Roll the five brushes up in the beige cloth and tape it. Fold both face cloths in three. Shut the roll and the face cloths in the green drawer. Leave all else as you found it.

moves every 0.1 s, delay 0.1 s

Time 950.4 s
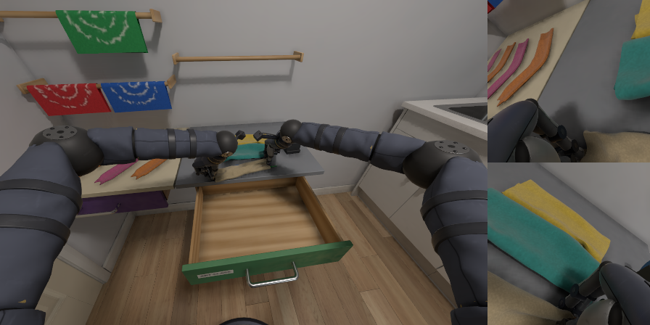C539 R527608389492600499486500599000t515539625i524550625m506547625r490541560l479540554e591549309 L469609367501600501581500442000t514459625i523454624m506451625r490459559l478459554e420543313 E500539

hold
hold
hold
hold
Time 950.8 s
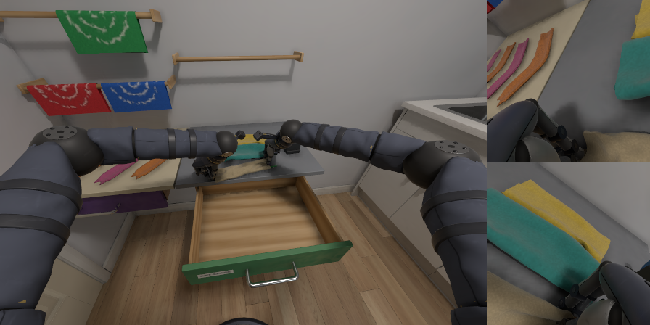C539 R527608389492600499486500599000t515539625i524550625m506547625r490541560l479540554e591549309 L469609367501600501581500442000t514459625i523454624m506451625r490459559l478459554e420543313 E500539

hold
hold
hold
hold
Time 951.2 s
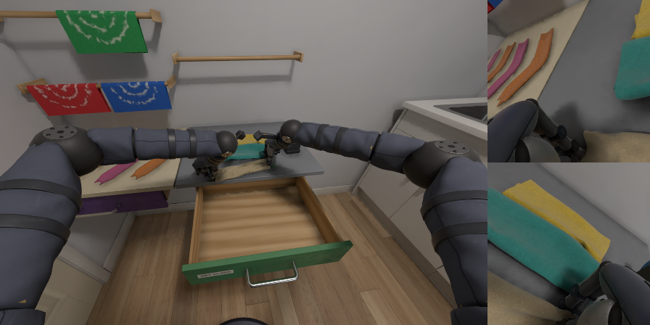C539 R527608389492600499486500599000t515539625i524550625m506547625r490541560l479540554e591549309 L469609367501600501581500442000t514459625i523454624m506451625r490459559l478459554e420543313 E500539

hold
hold
hold
hold
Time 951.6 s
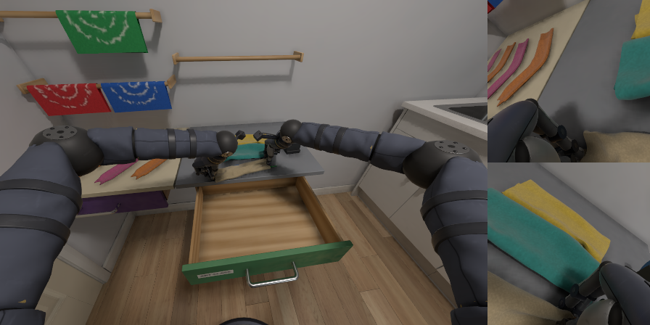C539 R527608389492600499486500599000t515539625i524550625m506547625r490541560l479540554e591549309 L469609367501600501581500442000t514459625i523454624m506451625r490459559l478459554e420543313 E500539

hold
hold
hold
hold
hold
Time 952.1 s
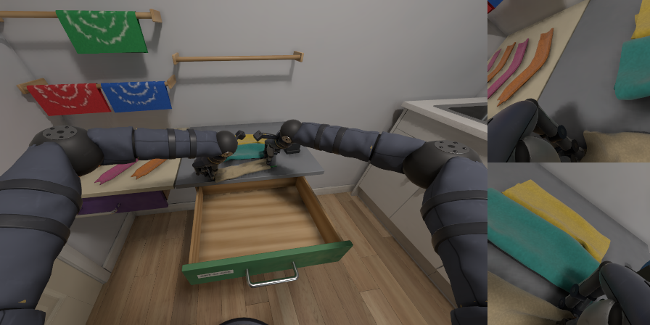C539 R527608389492600499486500599000t515539625i524550625m506547625r490541560l479540554e591549309 L469609367501600501581500442000t514459625i523454624m506451625r490459559l478459554e420543313 E500539

hold
hold
hold
hold
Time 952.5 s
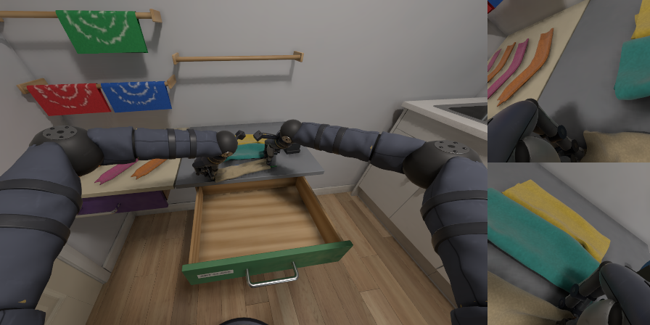C539 R527608389492600499486500599000t515539625i524550625m506547625r490541560l479540554e591549309 L469609367501600501581500442000t514459625i523454624m506451625r490459559l478459554e420543313 E500539

hold
hold
hold
hold
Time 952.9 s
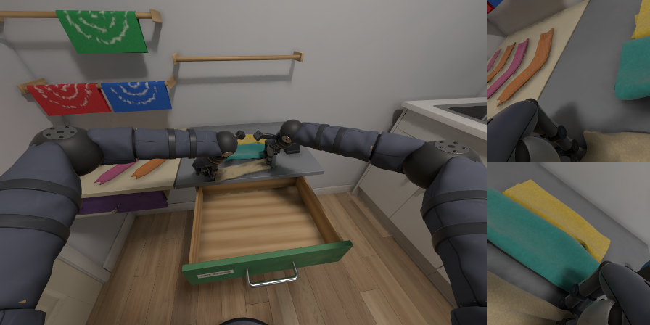C539 R527608389492600499486500599000t515539625i524550625m506547625r490541560l479540554e591549309 L469609367501600501581500442000t514459625i523454624m506451625r490459559l478459554e420543313 E500539

hold
hold
Lm500503499
Lt502493498
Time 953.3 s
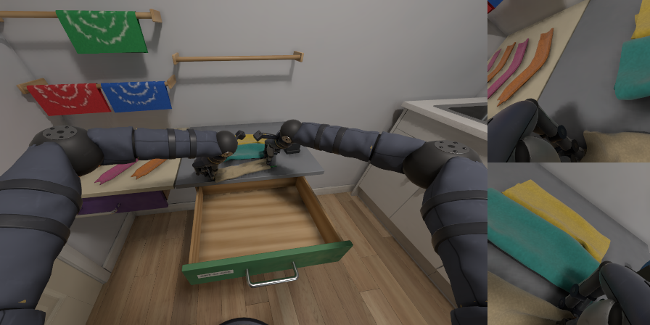C539 R527608389492600499486500599000t515539625i524550625m506547625r490541560l479540554e591549309 L469609367501600501581500442000t514459625i523454624m506451625r490459559l478459554e420543313 E500539

Li499501500
Lr500500499
Li499502499m500503498
Lt502492498l500500499
Lt502491497i499504498m500504497r500499499
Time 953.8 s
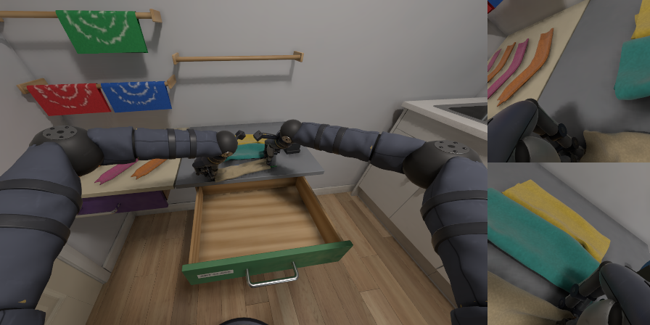C539 R527608389492600499486500599000t515539625i524550625m506547625r490541560l479540554e591549309 L469609367501600501581500442000t514459624i523453625m506451625r490459559l478459554e420543313 E500539

Lr500499498l500500498
L499500500t502490496i498505498m500505497l500499498
L498499500500501500500t502489496i498506498m499506497
L497499499500502500500r499499499
L495498499500504500500t502489496
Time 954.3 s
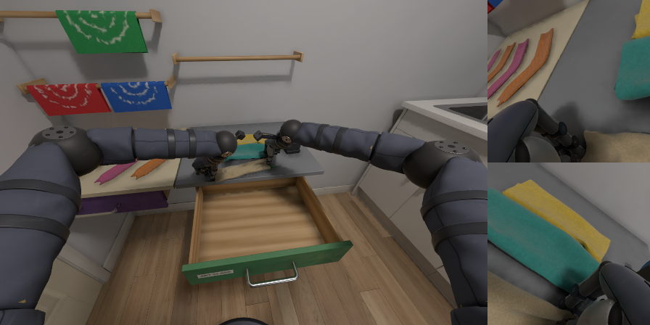C539 R527608389492600499486500599000t515539625i524550625m506547625r490541560l479540554e591549308 L468609367501600501581500441000t514458624i524452625m506450625r490458557l478458551e419543313 E500539

L494498500500504500500e492494496
L494497499500504500500t501497499i499498500m500501499r500501501l501501501
L495498499500504500500t501499500m501500500r500502504l501502503
L496499500i500498500m500499500r500502505l501502505
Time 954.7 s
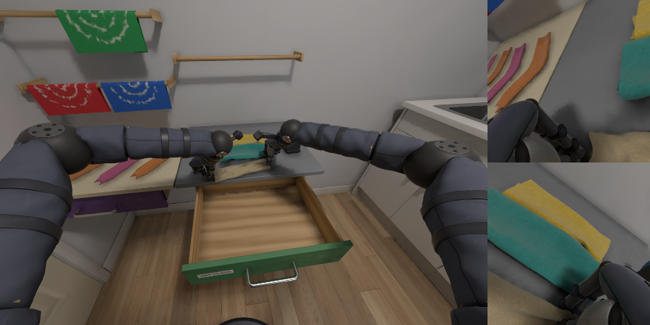C539 R527608389492600499486500599000t515539625i524550625m506547625r490541560l479540554e591548308 L466608366501600501577500436000t514458624i523452625m506450625r490458557l478459552e416541311 E500539

L498499500500501500500t501497499m500501500r500501505
hold
Lt501497499
Li501497500m500501499l500500501
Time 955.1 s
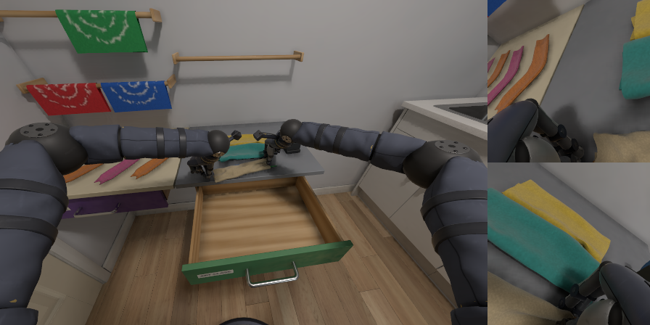C539 R527608389492600499486500599000t515539625i524550625m506547625r490541560l479540554e591548308 L465608366501600501576500435000t514459624i523453625m506450626r490459563l479460556e415540311 E500539

hold
L500500500500501500500t501499499i502493502m500499499r500500501
L500499501501502500500t500506500i502489502m500492501r500500502l501500501
L500497502501504500500t500515500i502482502m500489500l501500502
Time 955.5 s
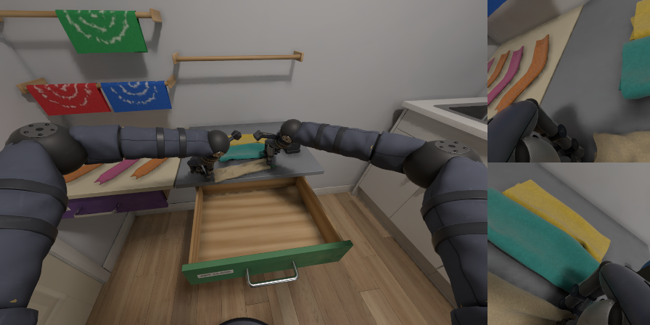C539 R527608389492600499486500599000t515539625i524550625m506547625r490541560l479540554e591548308 L465608366501600501575500434000t514459624i524451625m506449625r490459563l478461557e415540311 E500539

L501495504501507499500t500517500i501482500m500484500r500500502
L501494505502510499500i500486499m500487500
L501493506502511499500i499492499
L501493506502511500500t501501500i499497499
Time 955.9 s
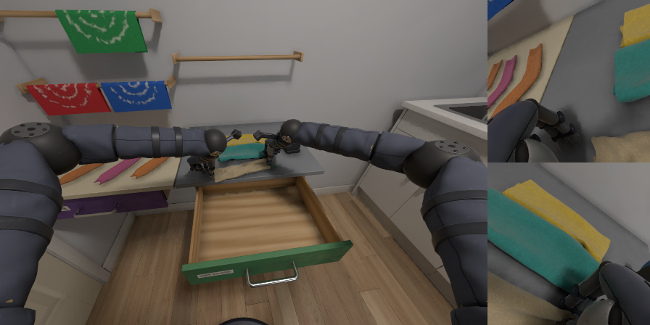C539 R527608389492600499486500599000t515539625i524550625m506547625r490541560l479540554e591548308 L466606368502600504567501426029t514476624i525432626m506432625r490459566l479461559e412539309 E500539

L501492507502512500500
L502493506502512499500
L502494506502512499500
L502495506503512499500e491497495
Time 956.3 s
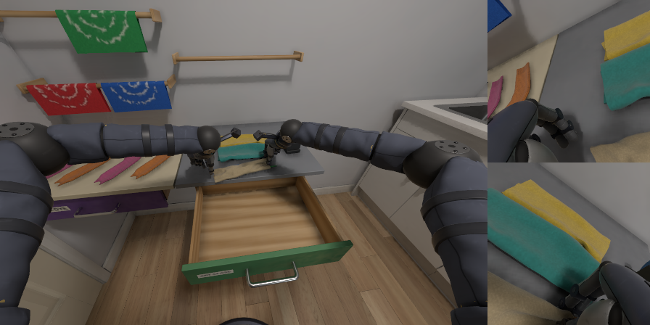C539 R527608389492600499486500599000t515539625i524550625m506547625r490541560l479540554e591548308 L466603371503600505555503416031t515476624i524430625m506430626r490459566l479461559e409539308 E500539

L503495507503512499500
L504496506502511499500
L504497506502510499500
L503498505502509499500
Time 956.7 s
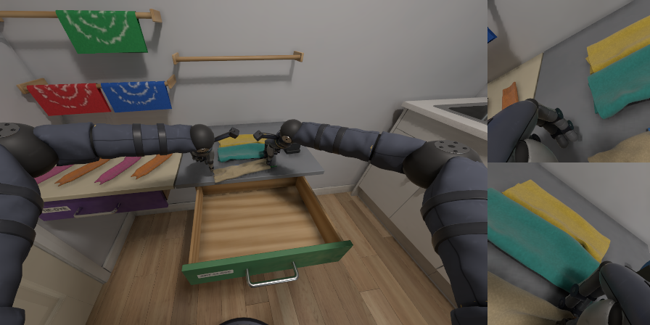C539 R527608389492600499486500599000t515539625i524550625m506547625r490541560l479540554e591548309 L468601374506599508537505407031t515476624i524430625m506430626r490459566l479461559e405539306 E500539

L502499503502506499500
L501499502501503499500
hold
hold
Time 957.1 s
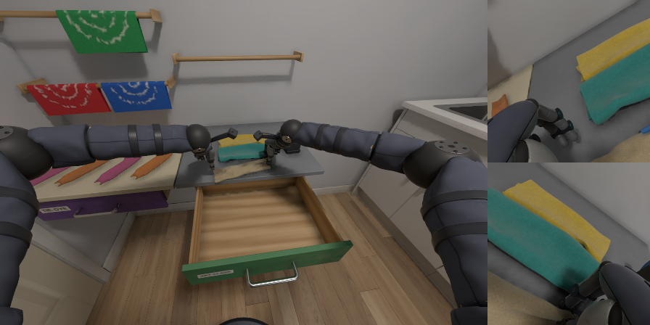C539 R527608389492600499486500599000t515539625i524550625m506547625r490541560l479540554e592548309 L469600376508599510530507405031t515476624i524430625m506430626r490459566l479461559e404539305 E500539

hold
hold
hold
hold
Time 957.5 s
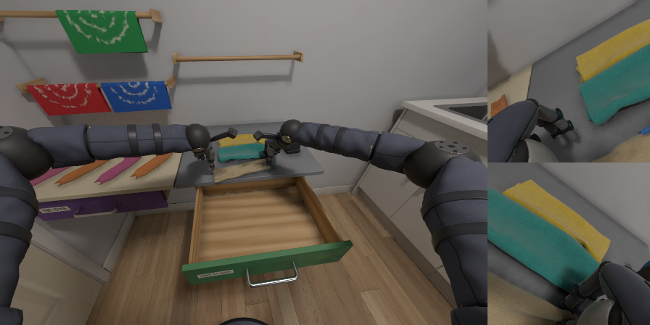C539 R527608389492600499486500599000t515539625i524550625m506547625r490541560l479540554e592548309 L469601376508599510530507405031t515476624i524430625m506430626r490459566l479461559e404539305 E500539

hold
hold
hold
hold
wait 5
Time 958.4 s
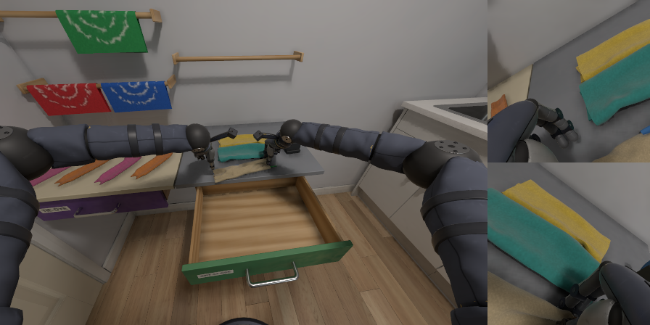C539 R527608389492600499486500599000t515539625i524550625m506547625r490541560l479540554e592548309 L469601376508599510530507405031t515476624i524430625m506430626r490459566l479461559e404539305 E500539

hold
hold
hold
hold
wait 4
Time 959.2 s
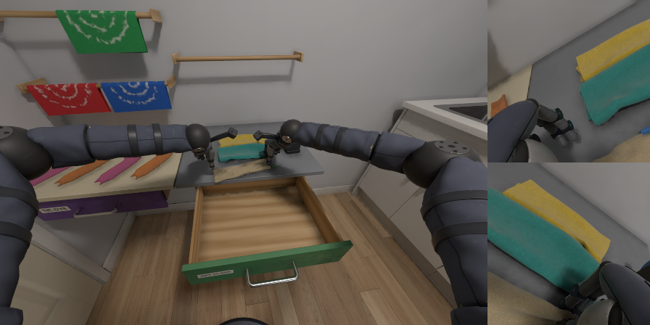C539 R527608389492600499486500599000t515539625i524550625m506547625r490541560l479540554e592548309 L469601376508599510530507405031t515476624i524430625m506430626r490459566l479461559e404539305 E500539

hold
hold
hold
hold
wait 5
